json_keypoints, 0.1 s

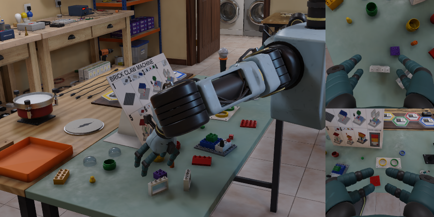R 442 -359 259, 66 22 -72, 31 -95 0, 20, tips 19 -18 109, 19 18 109, -19 18 109, -19 -18 109. L 390 289 92, 44 -7 -90, -16 -99 0, 78, tips 19 47 131, 19 -47 131, -19 -47 131, -19 48 131. Base. Camera -382 1065 669, 64 -68 -35, -74 -67 -4
{"right": {"points": [362.5, -384.4, 345.0, 435.5, -339.7, 258.7, 447.8, -377.3, 258.7], "thumb": [18.6, -17.8, 108.7], "index": [18.6, 18.1, 109.2], "middle": [-18.6, 17.7, 109.0], "ring": [-18.6, -17.8, 109.1]}, "left": {"points": [337.9, 297.1, 200.1, 382.3, 240.1, 92.4, 398.4, 337.1, 92.6], "thumb": [18.6, 47.3, 131.1], "index": [18.6, -47.2, 131.2], "middle": [-18.6, -47.1, 131.2], "ring": [-18.6, 47.6, 131.0]}, "base": [0.0, 0.0, 0.000]}

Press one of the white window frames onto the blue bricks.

{"right": {"points": [362.2, -384.6, 345.2, 435.2, -339.8, 258.8, 447.6, -377.6, 258.8], "thumb": [18.6, -17.5, 108.7], "index": [18.6, 17.5, 109.4], "middle": [-18.6, 17.8, 108.9], "ring": [-18.6, -17.9, 109.0]}, "left": {"points": [337.8, 296.9, 199.8, 382.2, 239.7, 92.1, 398.3, 337.2, 92.3], "index": [18.6, -47.6, 131.2], "middle": [-18.6, -47.0, 131.1], "ring": [-18.6, 47.9, 131.4]}}
